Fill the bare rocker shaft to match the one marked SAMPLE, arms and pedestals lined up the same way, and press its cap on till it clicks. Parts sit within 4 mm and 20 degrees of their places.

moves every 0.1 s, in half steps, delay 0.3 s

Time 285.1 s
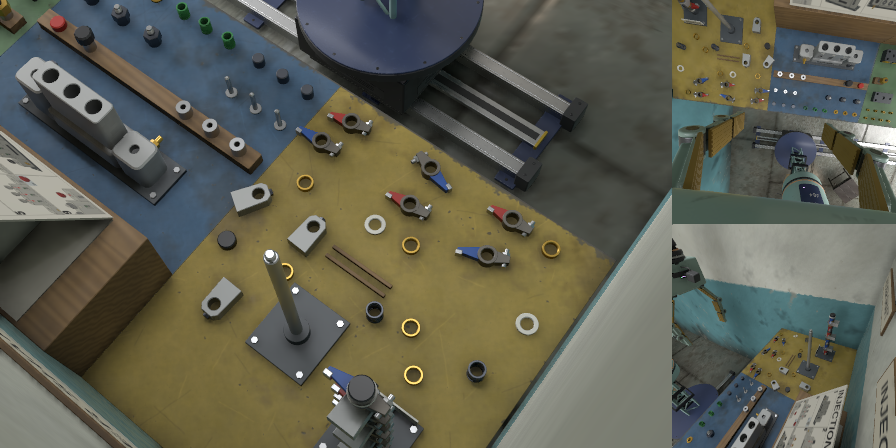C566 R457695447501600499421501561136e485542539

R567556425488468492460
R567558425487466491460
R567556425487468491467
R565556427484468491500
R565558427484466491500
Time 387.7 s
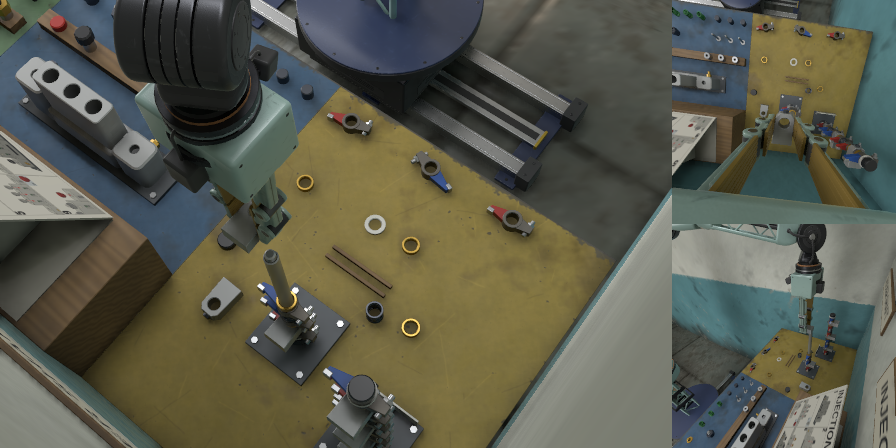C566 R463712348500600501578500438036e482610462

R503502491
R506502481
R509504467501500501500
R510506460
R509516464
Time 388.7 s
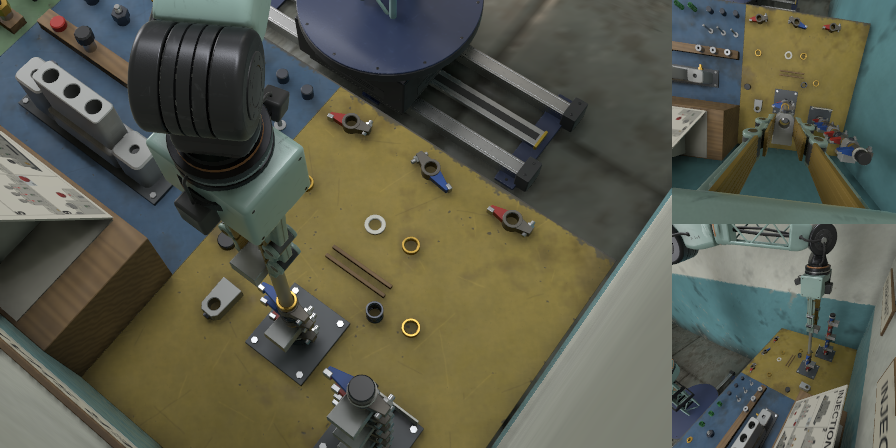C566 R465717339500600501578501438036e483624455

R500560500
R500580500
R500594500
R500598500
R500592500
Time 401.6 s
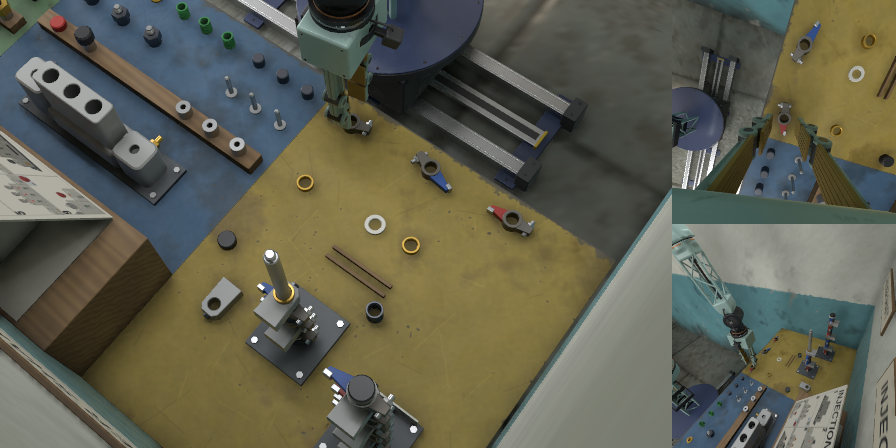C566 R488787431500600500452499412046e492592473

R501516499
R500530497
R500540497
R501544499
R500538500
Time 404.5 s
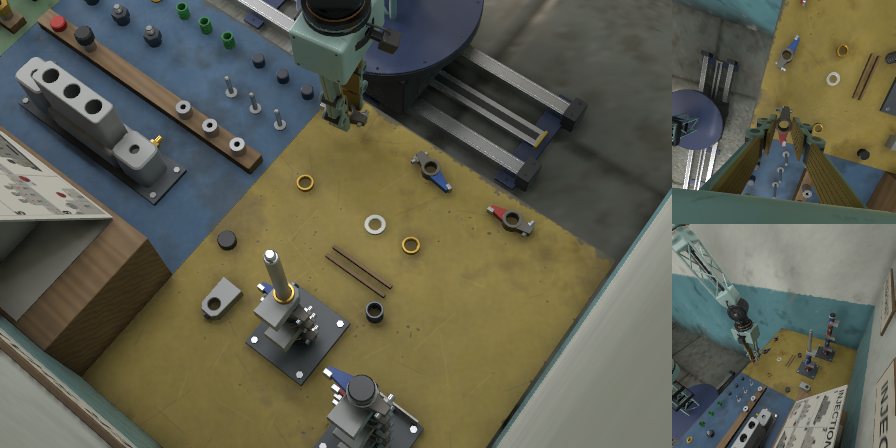C566 R485771416500600501450501414030e492587477

R487422417499504499500
R487422417497506500500
R486424418497506500500
R487424420497504500500
R486424418497504500500
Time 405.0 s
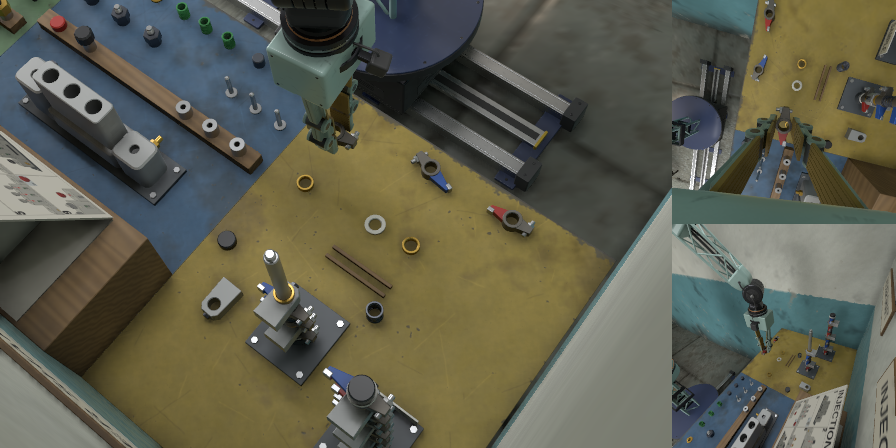C566 R482751395500600501446501416030e491585479

R487424417499506501500
R487424417499506501500
R487424417497504500500
R487424420497504500500
R487426417497506500500
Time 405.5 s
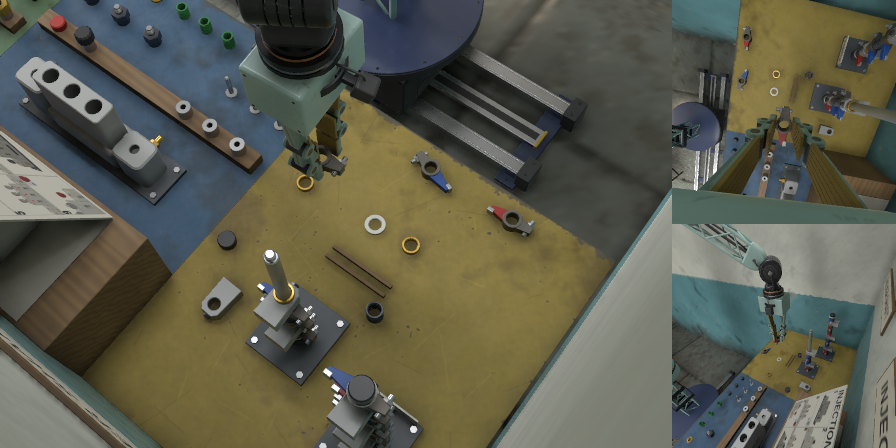C566 R479733376500600501442501418030e490588476

R487434411497506500500
R487440408497504500500
R485462407497504500500
R486484413
R489504432
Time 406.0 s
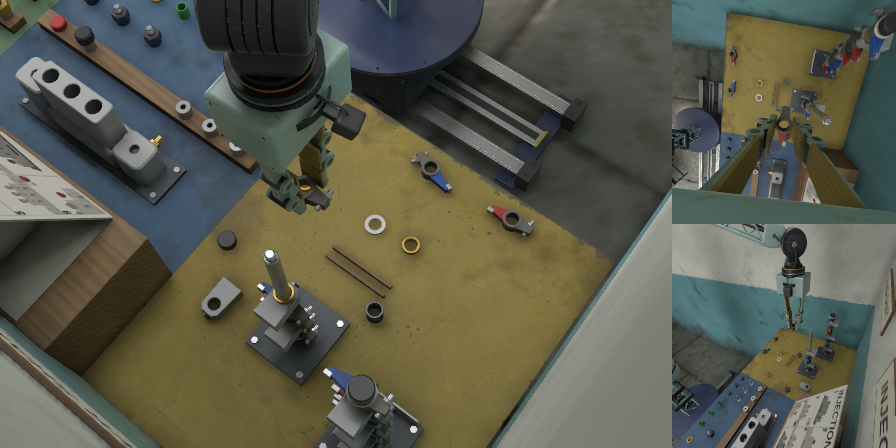C566 R475714355500600501439501421030e489600467

R494508456
hold
hold
hold
hold
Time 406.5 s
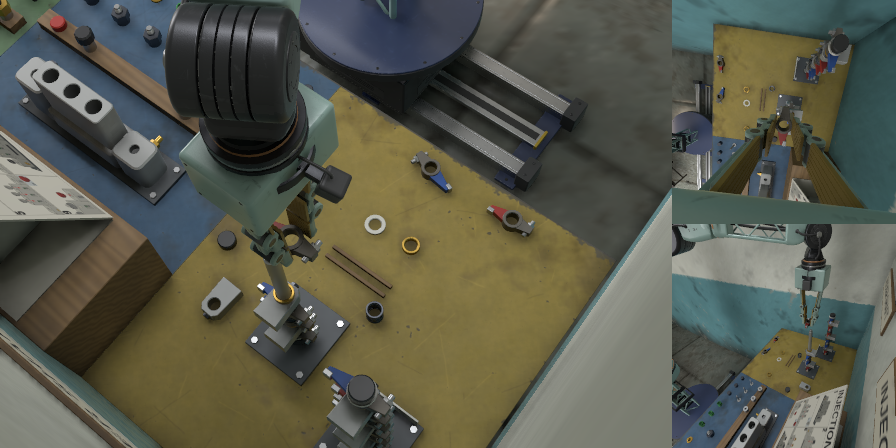C566 R473712341500600501438501422030e487619457

R491500497
R481502496
R469508495501500501500
R466512496
R474522498500500503500
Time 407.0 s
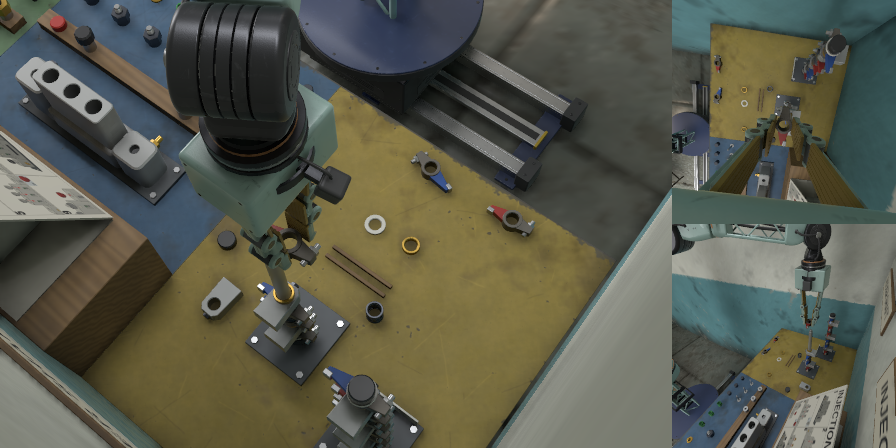C566 R471712340500600500438500421030e486619457

R487526499500500503500
R499528499
R501532499
R500542500
R499556499
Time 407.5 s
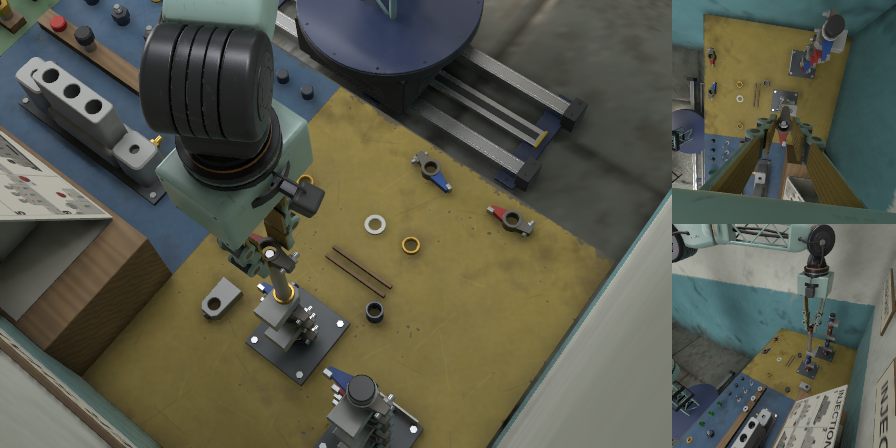C566 R466719340499600501438500421030e484623455

R500574497
R500586500
R500588500
R499580499
R500562500
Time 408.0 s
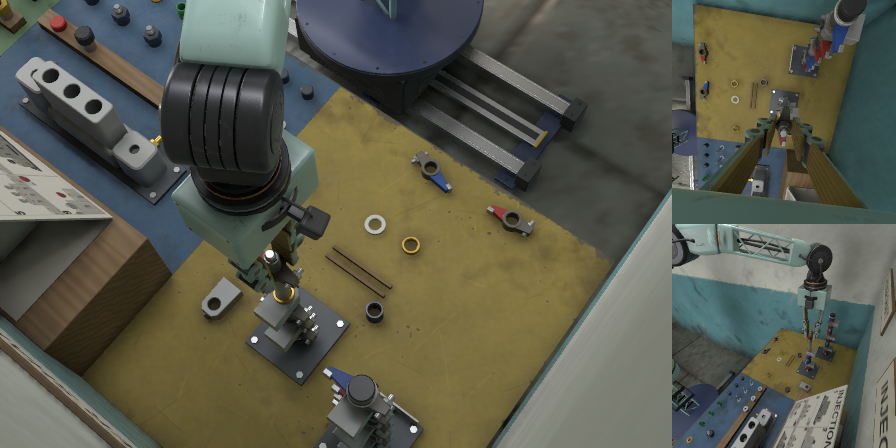C566 R466734340499600501438500421030e484627453

R500550500
R500534500
R500522500501500501514
hold
hold
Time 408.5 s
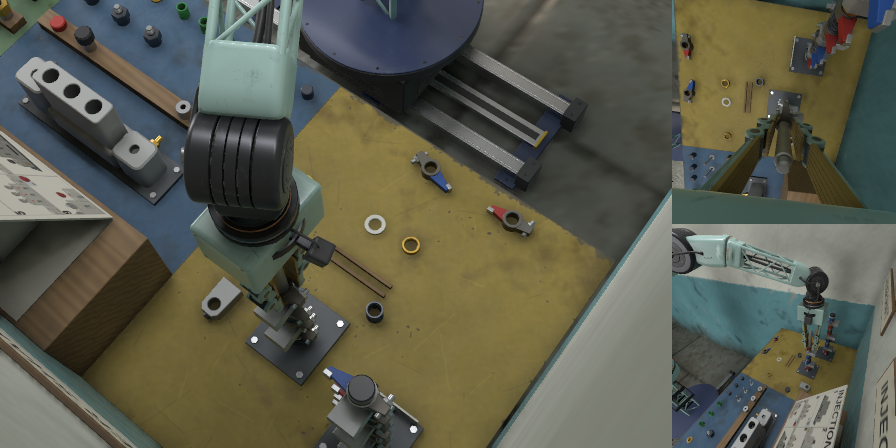C566 R466750340499600501438500421030e483632451

hold
hold
hold
hold
hold
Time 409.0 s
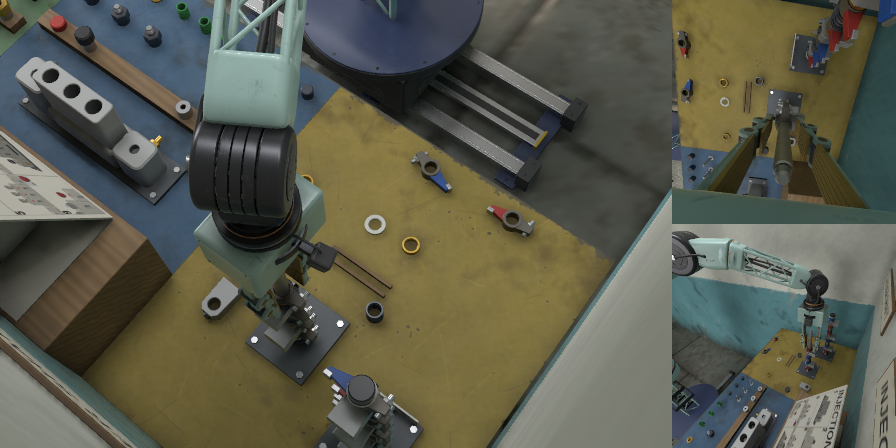C566 R466751340498600501438500421045e484633451

R489490509
R477478519
R457456537499502499500
R454450550499506499500
R487470564499518499500
R534502570501528499500
R570536560503534500500
R584552542503534500500
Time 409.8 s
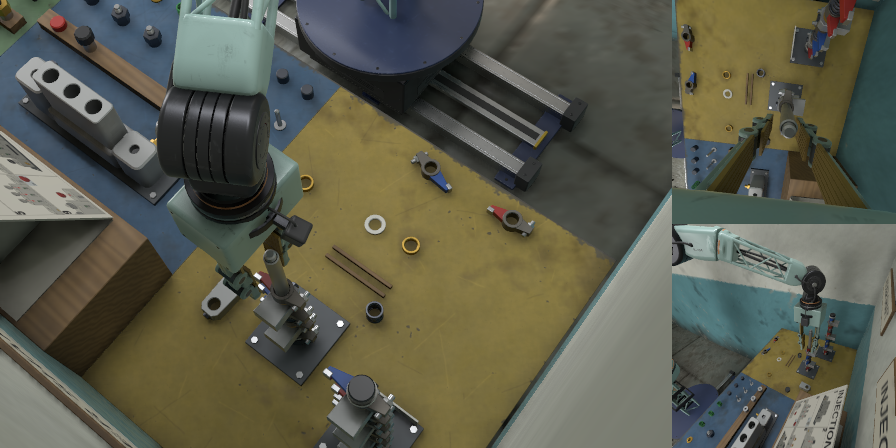C566 R458743348498600500436499423045e479617459

R586568520503534500500
R584576501501534499500
R576580483501534499500
R568584471500532497500
R562584457499524499500
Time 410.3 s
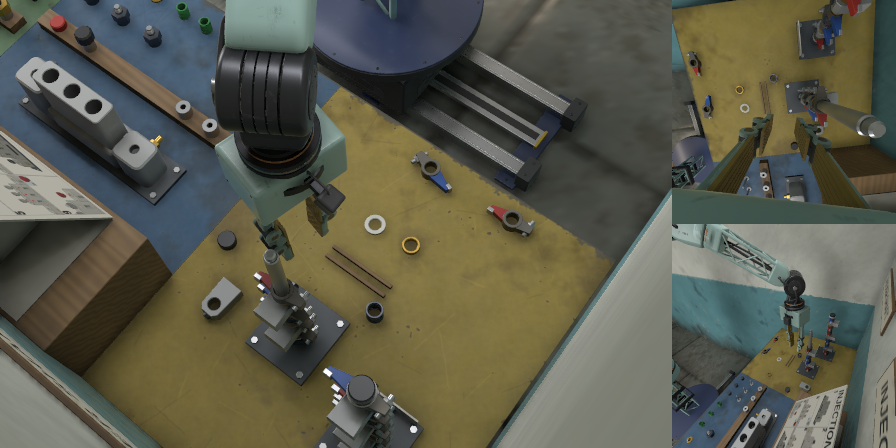C566 R478756358499600500414499448045e490612460

R555586453499512499500
R542584457
R530580468
R515560481496500499500
R505540491
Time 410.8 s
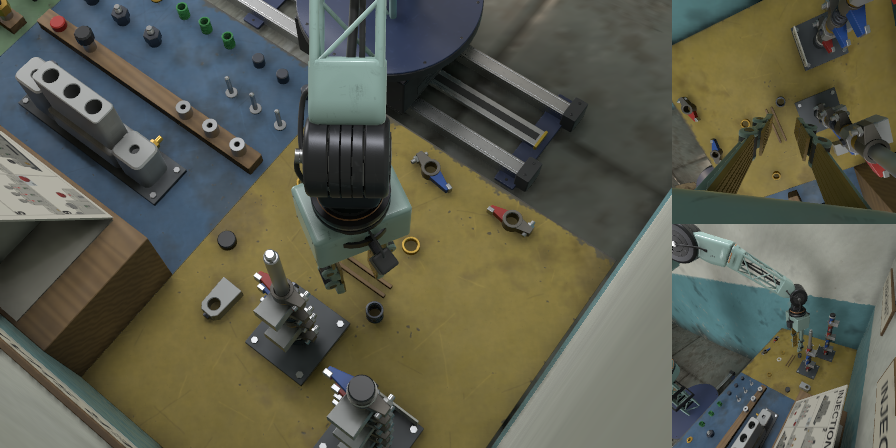C566 R492775350499600502407500464045e498633449

R500518497
hold
hold
hold
hold
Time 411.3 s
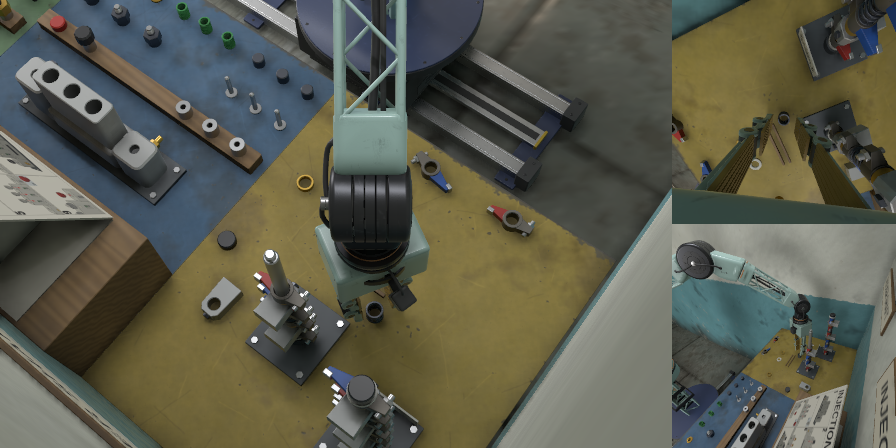C566 R495787346500600501407500464045e499641447

R500508500
R500516500
R500532500
R500540500
R500544500
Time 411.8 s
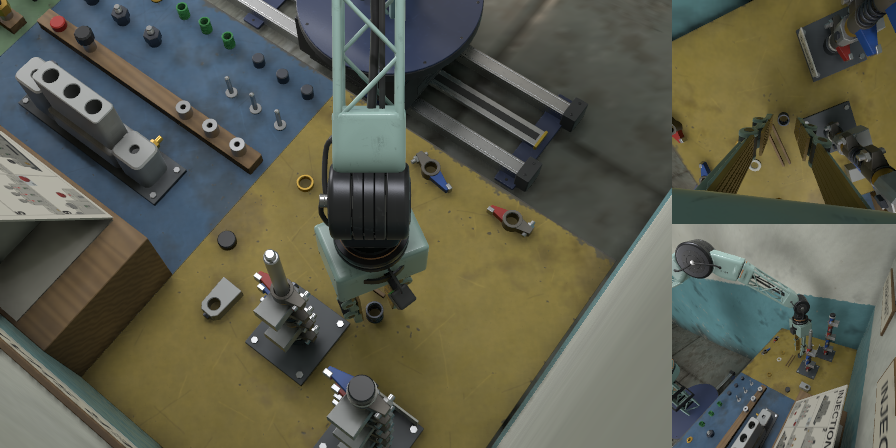C566 R495788347500600500407500464045e499641447

R500540500499500499500
R500528500
R500516500
hold
hold
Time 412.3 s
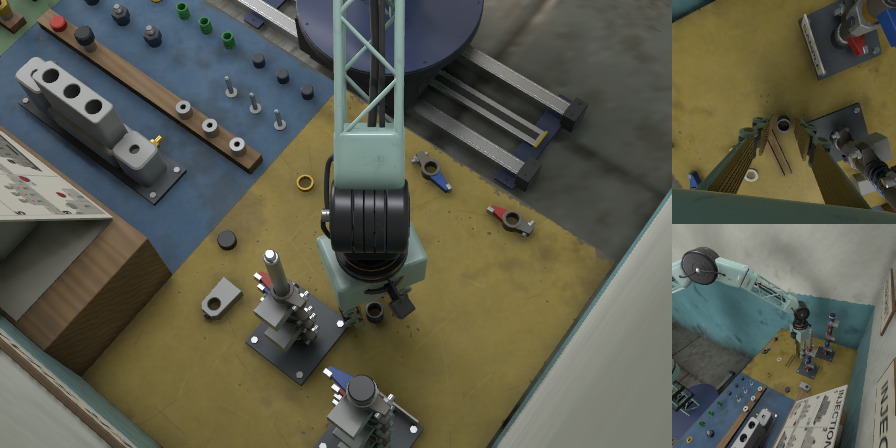C566 R495798346500600500407500464045e499648445

R500500500
R500500500500500500476
hold
hold
hold
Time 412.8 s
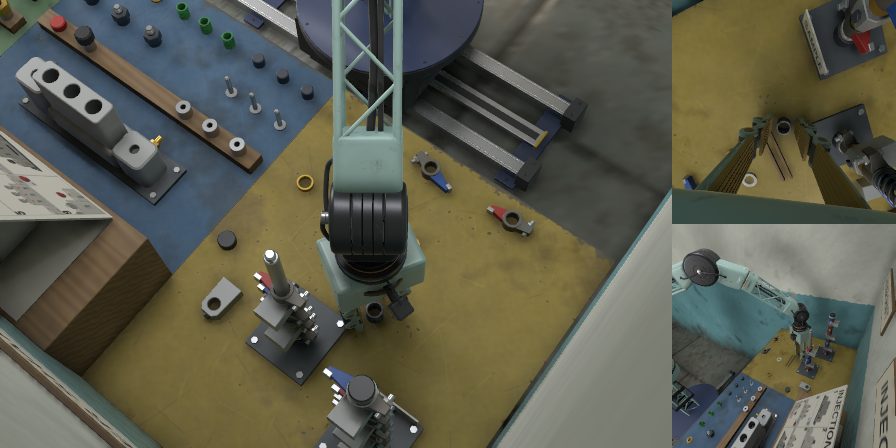C566 R495799346500600500407500464045e499648445

hold
hold
hold
R500500500500500500493
R500500500500500500504
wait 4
R500482500
R500462500
R499428499
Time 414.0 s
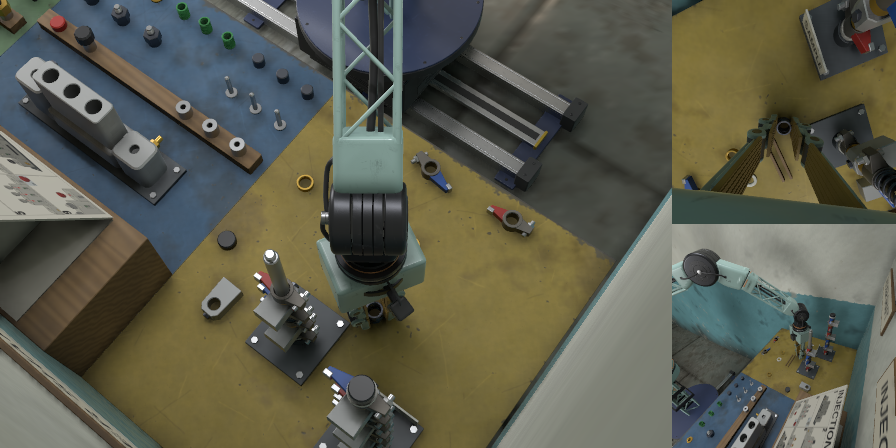C566 R495799346500600500407500464026e499648445

R496406499
R489390498
R483386495
R480388492
R480390492
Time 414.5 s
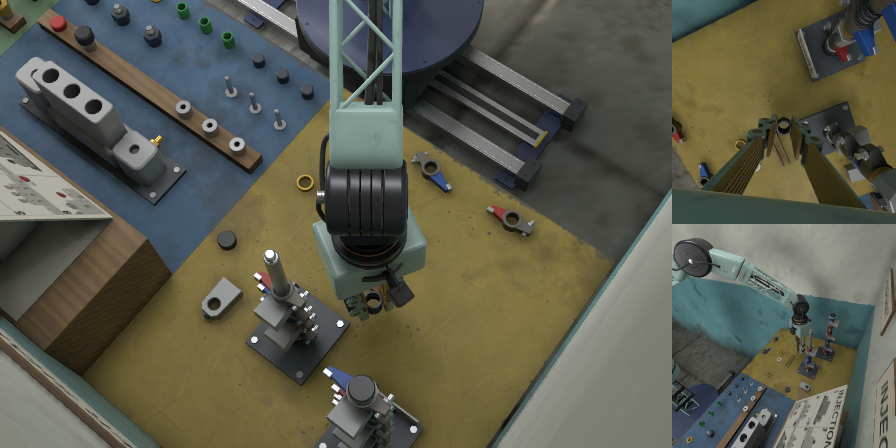C566 R494778346500600498407500464026e498635449

R479390494
R480390492
R480390492
R480390492
R479390494
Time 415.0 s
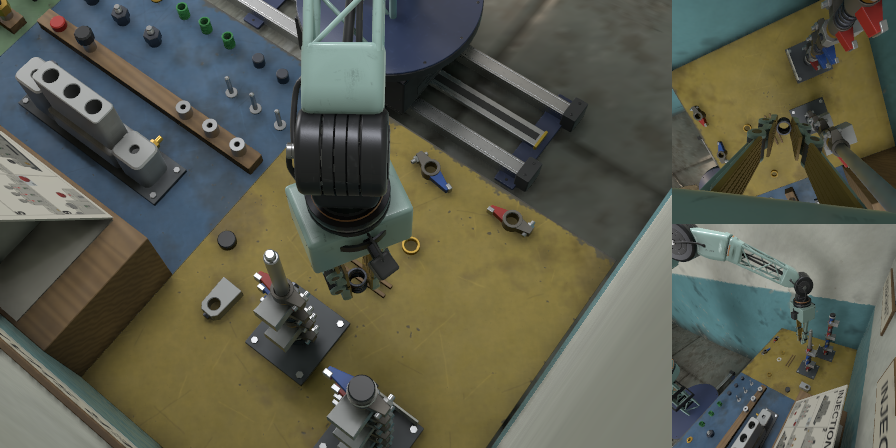C566 R489752344500600499407500464026e496622454

R477390492
R473390491
R466400487
R451424482
R438452478
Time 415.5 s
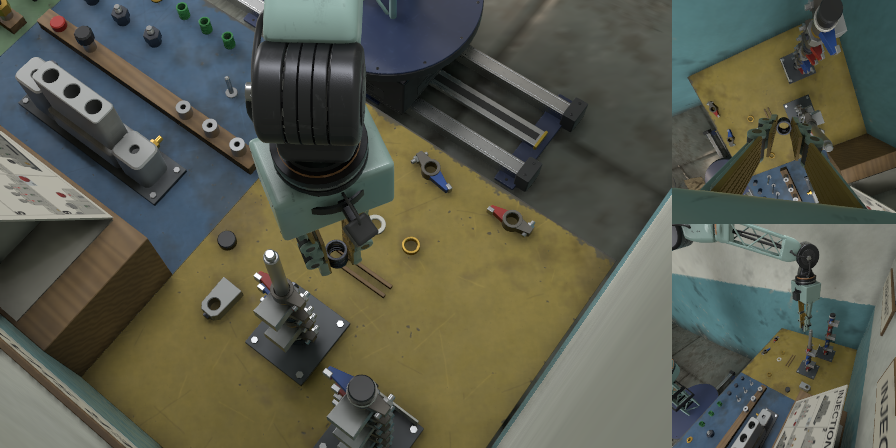C566 R483724343500600499407500464026e493614459

R444484481
R460502487
R483506492
hold
R499500499
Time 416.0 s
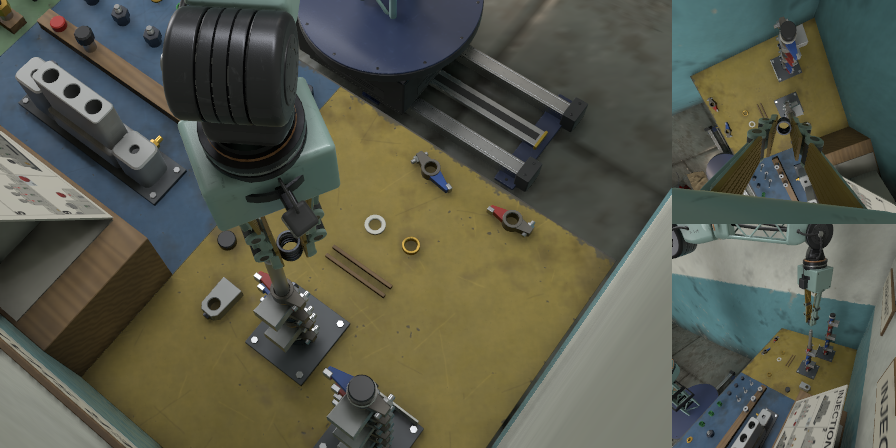C566 R471712339501600500407501464026e486622456

hold
hold
hold
R492502503
R483504506
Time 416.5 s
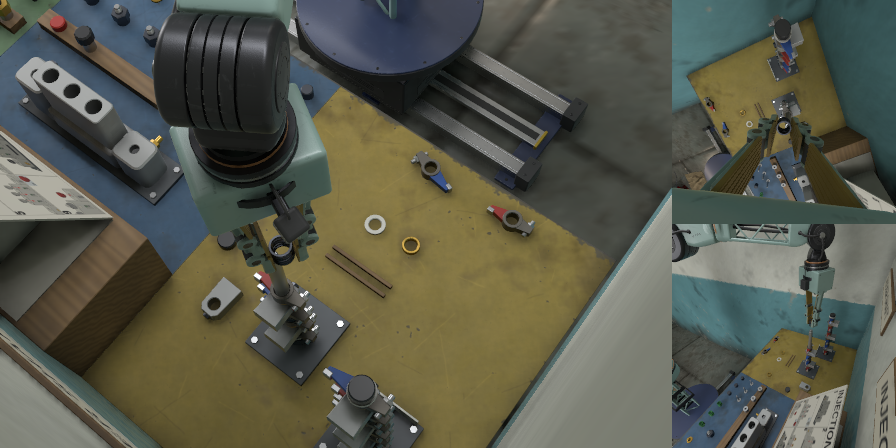C566 R470712338500600500407500464026e486622455

R478512509497500500500
R478520509496500499500
R486528506
R494530500
R500534500
R501540501
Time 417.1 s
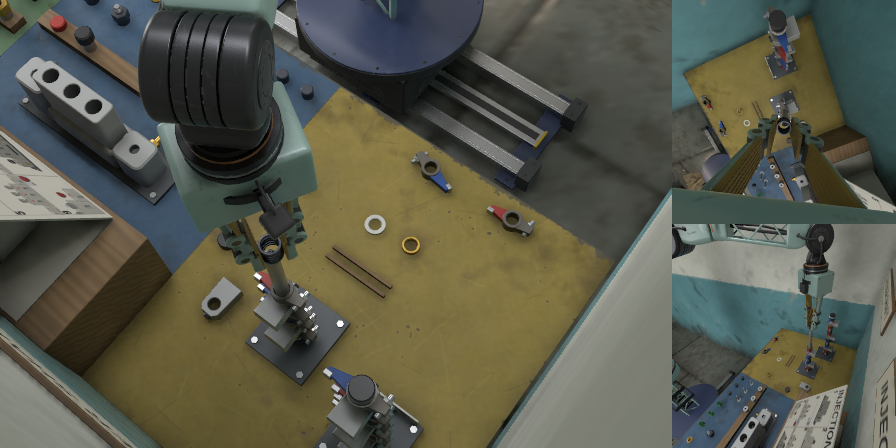C566 R466716340501600498407500464026e483619457

R500558500497500500500
R500574500
R500582500
R500580500
R500566500
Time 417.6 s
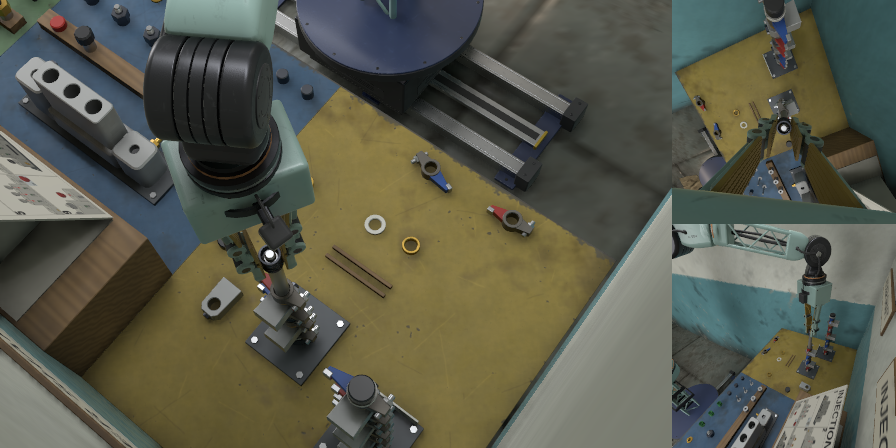C566 R466729340501600498407500464026e483621456

R500550500
R500536500
R500522500500500500515
R500510500
hold
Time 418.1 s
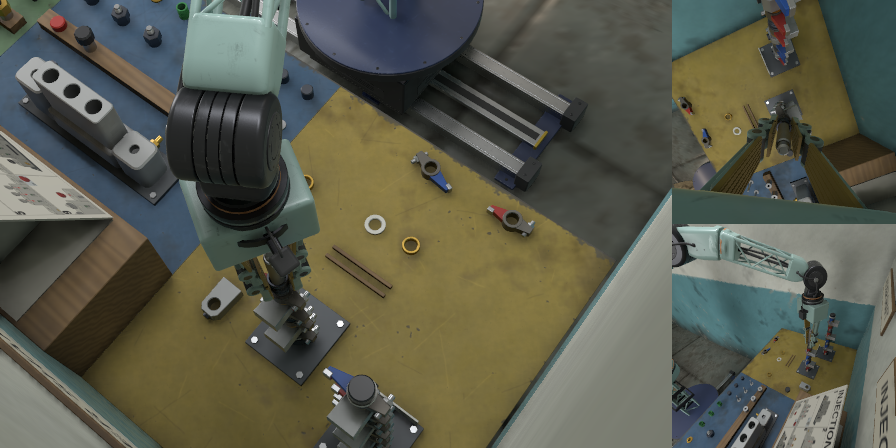C566 R466744340501600497407500464026e482626454

hold
hold
hold
hold
R495494514
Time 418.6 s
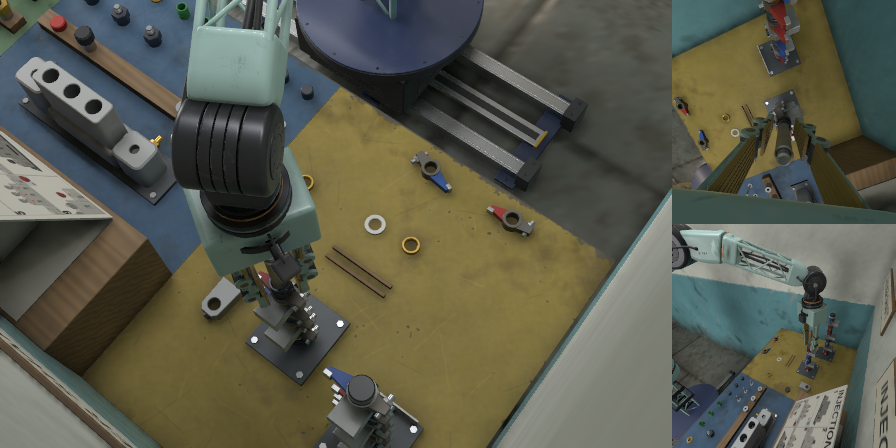C566 R466747340501600497407500464041e482627454

R488488533
R483478566
R487478584500498500505
R524494580503494500500
R566518559503488500500
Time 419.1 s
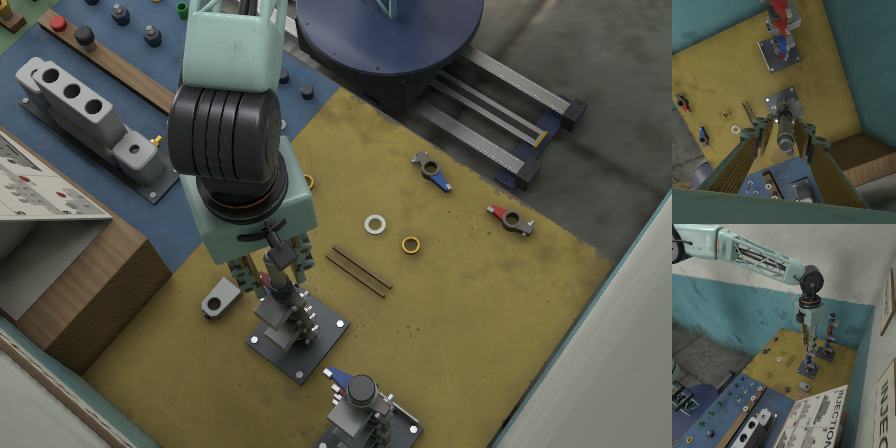C566 R464745346501600497407500464041e481618458

R596542540504484501500
R605542535504482501500
R603540530504482501500
R600542530503482500500
R600544530503482500500
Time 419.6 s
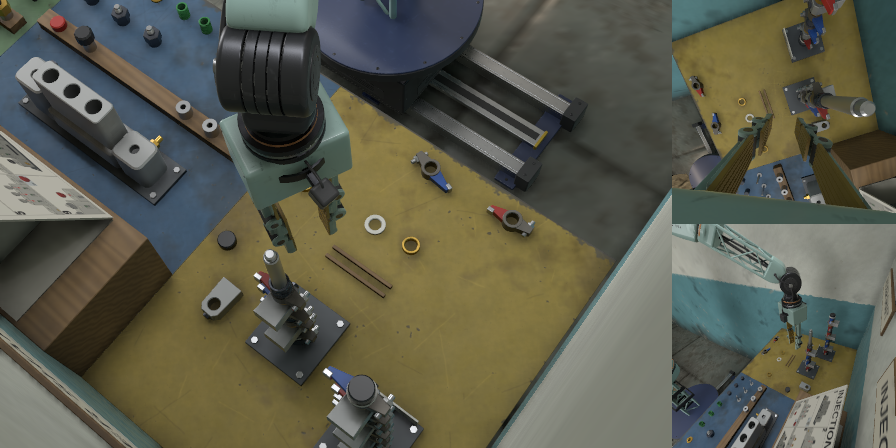C566 R480749361501600497411499455046e490604465

R602542532503482500500
R602542532503482497500
R602542532503482497500
R599540532501482499500
R600542530501482499500
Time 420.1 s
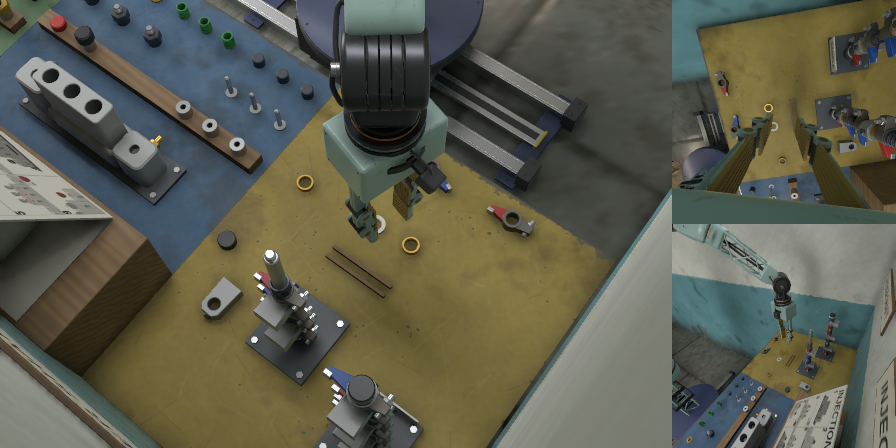C566 R506760369500600498419499441046e505604464

R600542533501482499500
R600542530501482499500
R600544530501482499500
R596548529501484499500
R582554527501486499500
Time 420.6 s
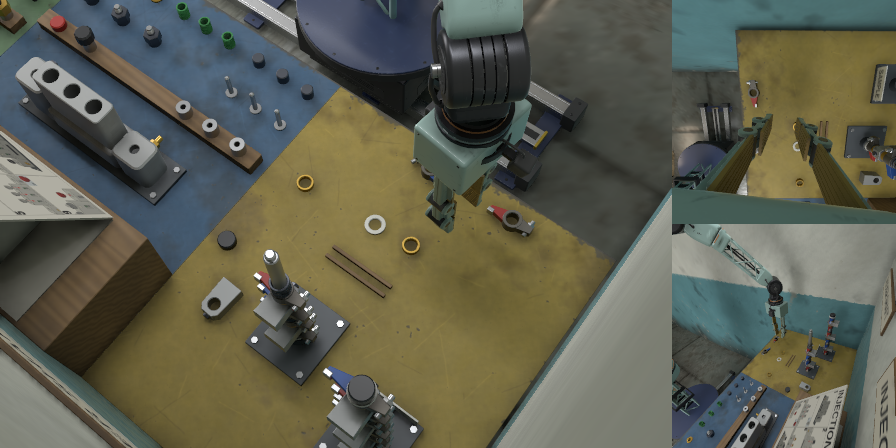C566 R531771377500600499430499429046e521606464

R564558522501490499500
R537550513500494497500
R517538505
R504518501
R500504500
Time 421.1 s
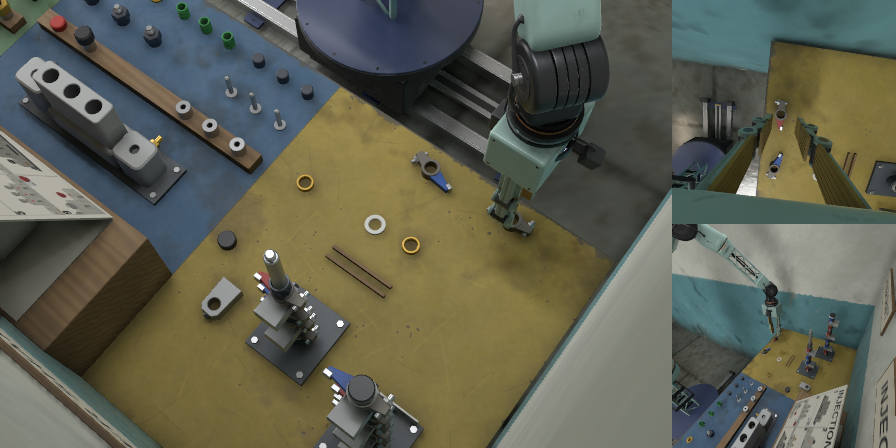C566 R550785383499600500438500421046e534614461

hold
hold
R500508500500500500500
R500516500
R499532499
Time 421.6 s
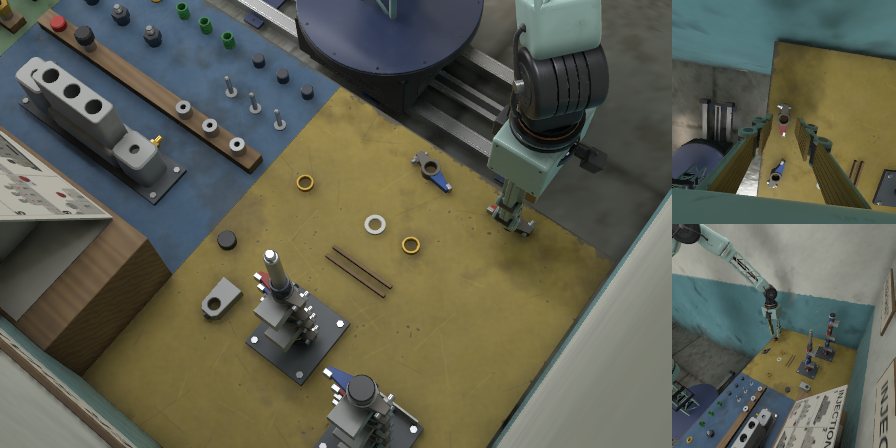C566 R551787383500600500438500421046e534615461

R497542500
R499544501
R500538500
R500526500
R500518500
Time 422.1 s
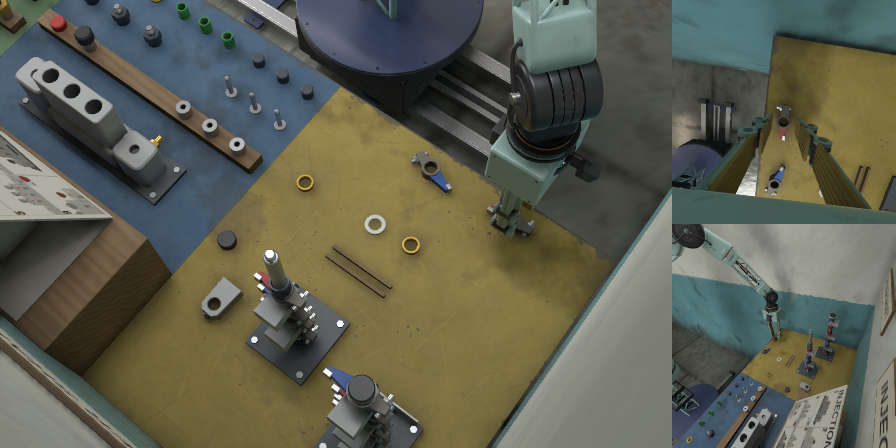C566 R550796383500600500438500421046e535620458

R500506500
hold
hold
R500498500500502500478
hold
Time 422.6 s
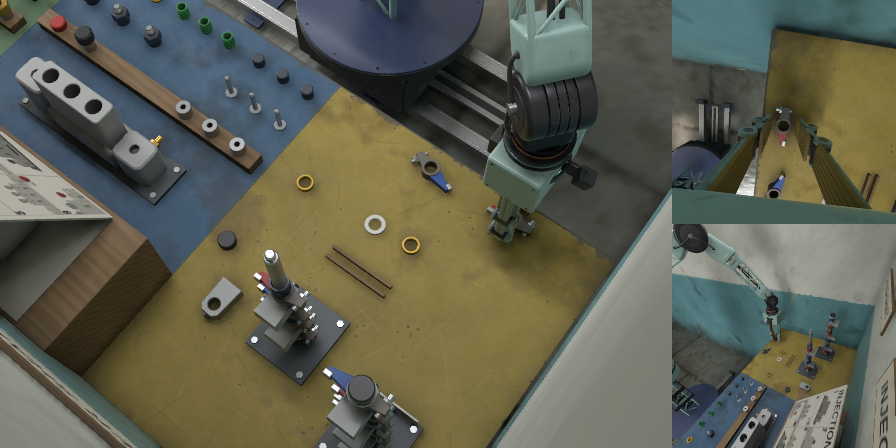C566 R550799383500600500438500421046e535623457

R500500500500500500500
hold
hold
hold
R500500500500500500492
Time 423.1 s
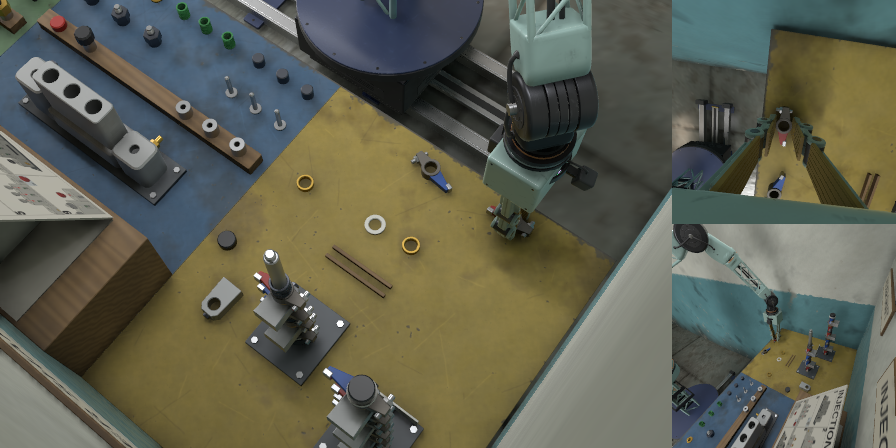C566 R550799383500600500438500422030e535623457

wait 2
R500482500
R497460500
R488426495
R476404488
R455400475
R438408467
R426420462
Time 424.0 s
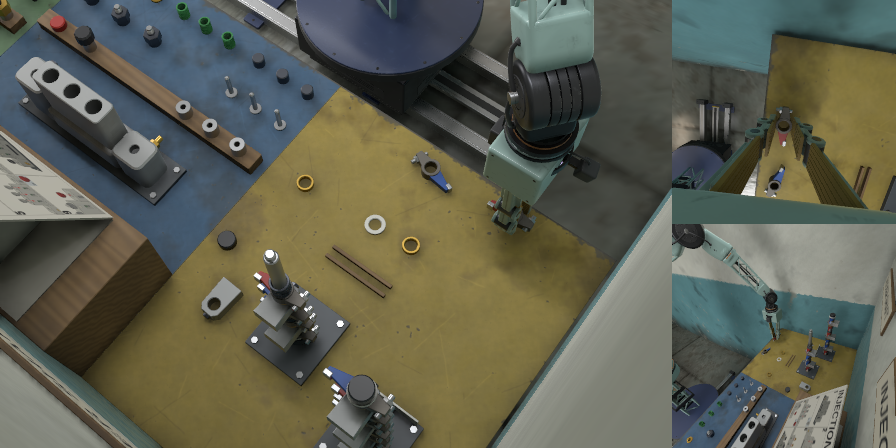C566 R549789383500600499438499422030e532614461

R422420460
R421418459
R422422457
R422422460
R424420462
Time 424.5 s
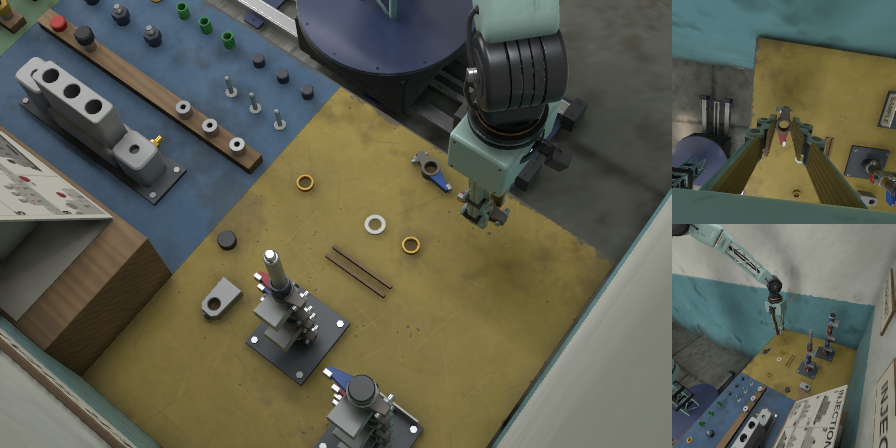C566 R532766374501600500438501422030e520605464

R422420460
R424422459
R424422459
R422422460
R422422460
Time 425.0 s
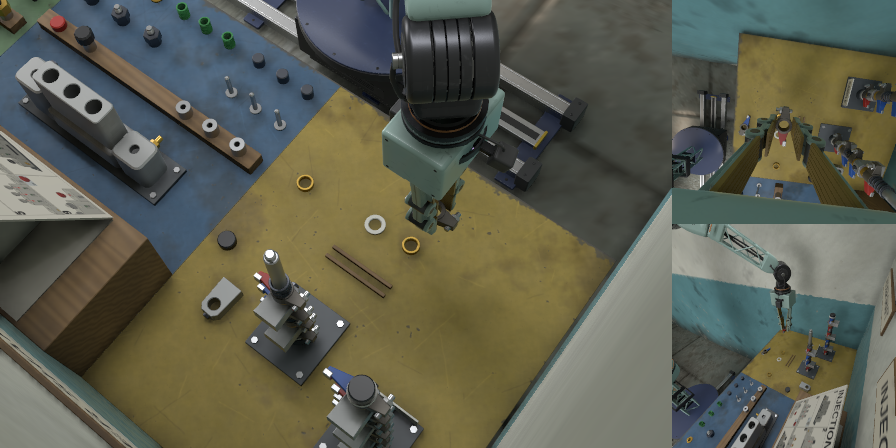C566 R512746364501600500438500422030e507602466

R422422460
R424422459
R424424459
R425436460
R428450463
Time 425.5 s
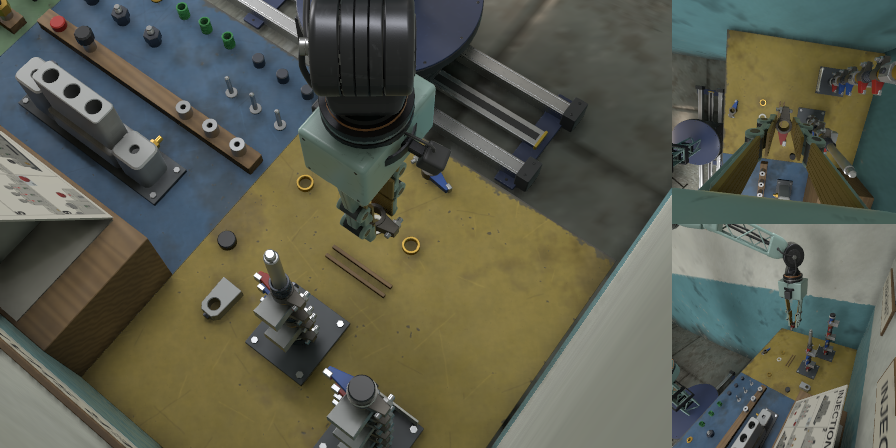C566 R492725354501600500438501422030e497603465

R444472469
R462490479
R483500489
R496502496
hold
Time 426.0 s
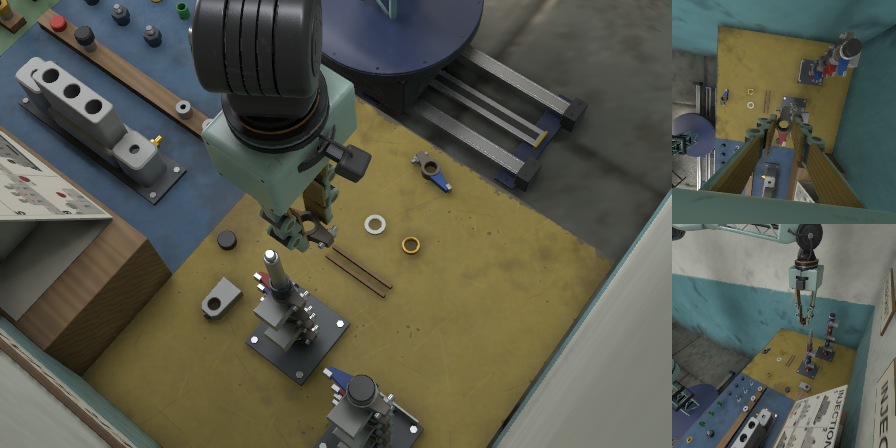C566 R475712345501600500438501422030e488612460

hold
R493500496
R484500491
R468504484501500501500
R463508482
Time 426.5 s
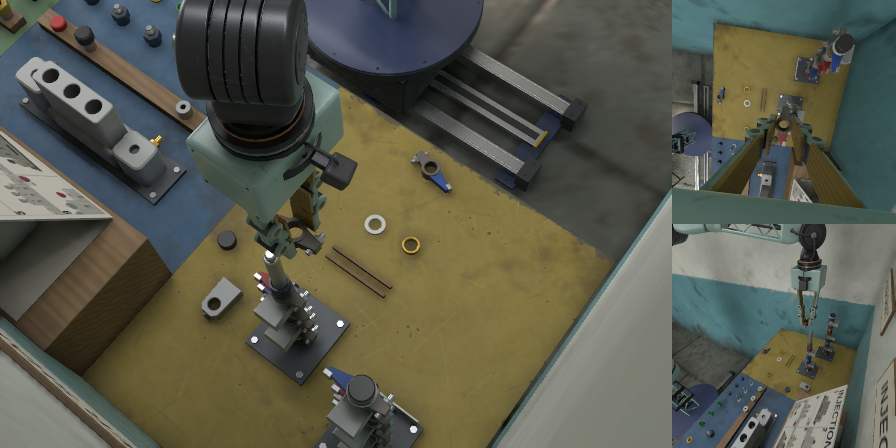C566 R474712344500600500438500422030e488612460

R468516484501500501500
R480526489
R493530496500500503500
R500532497
R503536500
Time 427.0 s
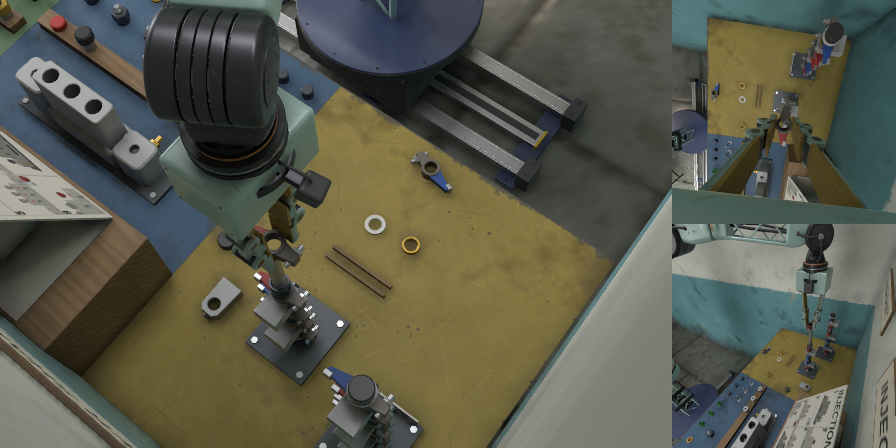C566 R466714340500600501438501422030e483622456

R500546500
R500560500
R500570500
R500566500
R500552500
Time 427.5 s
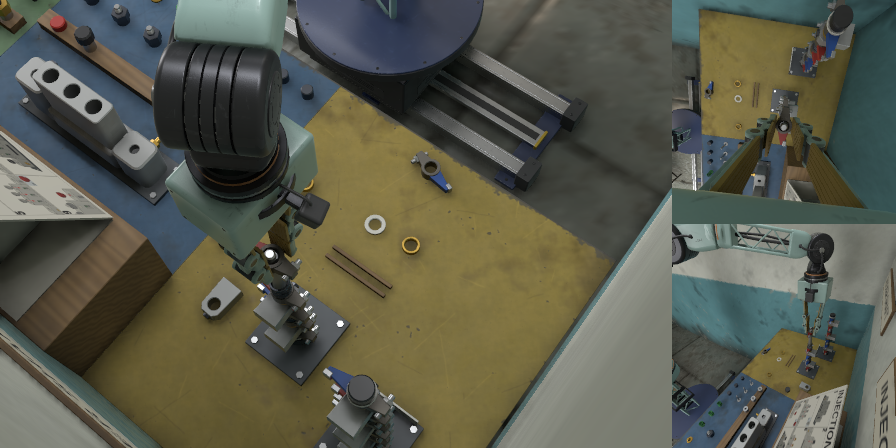C566 R466726340499600502438500422030e484625454

R500532500
R500520500499500501513
R500508500
R500502500
hold
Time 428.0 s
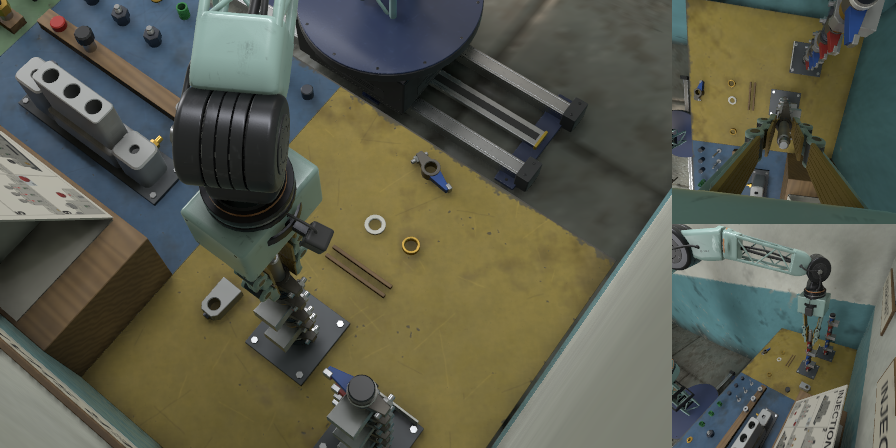C566 R466739340498600501438500422030e484628453

hold
hold
R489494509
R474490522
R452480543
